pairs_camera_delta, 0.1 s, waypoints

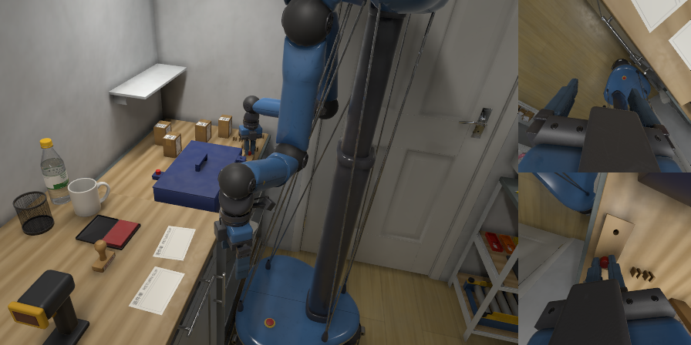R -44 -96 1630, -6 84 53, -95 11 -28, 16. L -59 205 868, -6 84 53, -38 -51 77, 94. Base. Camera 1639, 6 -84 -53

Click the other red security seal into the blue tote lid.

R: position x=+1 y=-17 z=-11 rotation rx=+0.0 ry=-0.3 rz=-0.1 grip=-16 | L: position x=+0 y=+1 z=-1 | base forward=+0 left=+0 turn_left=+0.0
